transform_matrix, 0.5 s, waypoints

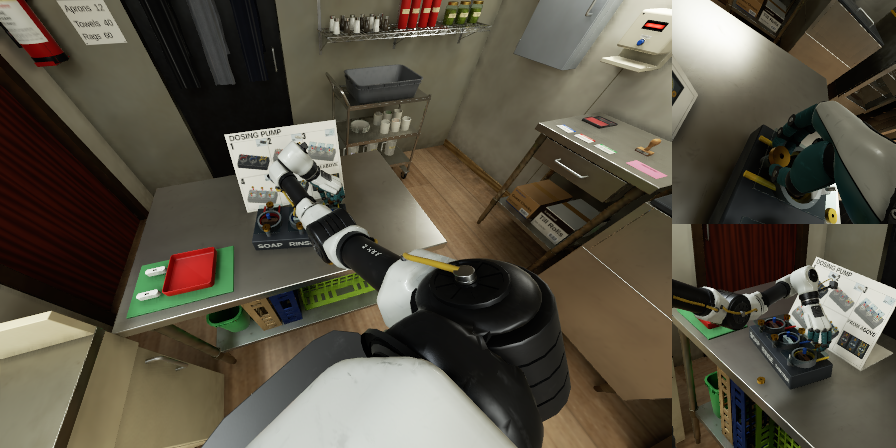R 522 -423 104, -1 0 -100, -61 -79 0, 17, tips 15 30 124, 24 63 125, 6 62 125, -10 40 63, -21 39 57. Base. Head -40 50. Camera 52 -54 682, 49 -41 -77, -64 -77 0
matrix: 0.790 -0.613 -0.008 0.522 -0.613 -0.790 0.001 -0.423 -0.007 0.005 -1.000 0.104; gripper: 0.017; thumb: 0.015 0.030 0.124; index: 0.024 0.063 0.125; middle: 0.006 0.062 0.125; ring: -0.010 0.040 0.063; little: -0.021 0.039 0.057
base: 0.000 0.000 0.000
head: -0.698 0.872

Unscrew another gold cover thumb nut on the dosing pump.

matrix: 1.000 -0.005 -0.003 0.523 -0.005 -1.000 0.006 -0.424 -0.003 -0.006 -1.000 0.105; gripper: 0.002; thumb: 0.018 0.057 0.114; index: 0.022 0.048 0.121; middle: 0.006 0.048 0.120; ring: -0.010 0.040 0.059; little: -0.021 0.040 0.053
